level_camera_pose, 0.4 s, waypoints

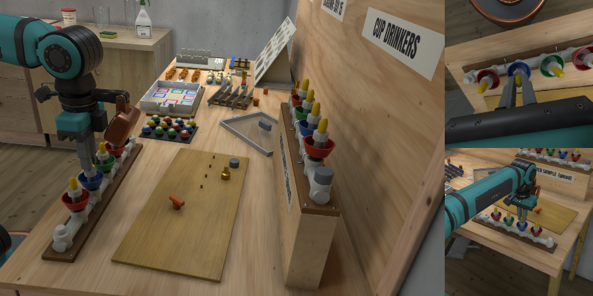R -256 381 604, 0 100 0, 8 0 100, 12. Camera 496, 3 48 87, 100 -6 0
R436595401500600500508500600012

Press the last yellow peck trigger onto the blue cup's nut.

R436600401500600500508500600000
